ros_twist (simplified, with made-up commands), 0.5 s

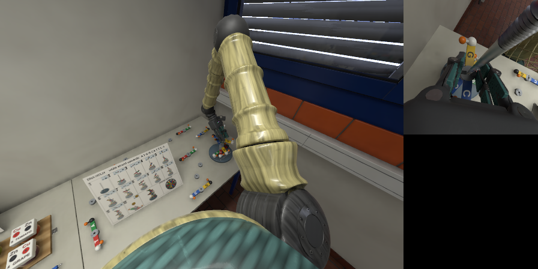R 517 -625 180, -64 -9 -77, -14 99 0, 33. Base. Head -42 43. Camera 112 -56 841, 54 -49 -68, -67 -74 0

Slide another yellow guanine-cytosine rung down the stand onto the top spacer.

twist: {linear: {x: -0.001, y: 0.001, z: -0.080}, angular: {x: 0.00, y: 0.00, z: 0.00}}
gripper: {position: 0.023}
cmd_vel: {linear: {x: 0.000, y: 0.000}, angular: {z: 0.000}}
head: {pan: 0.00, tilt: 0.00}
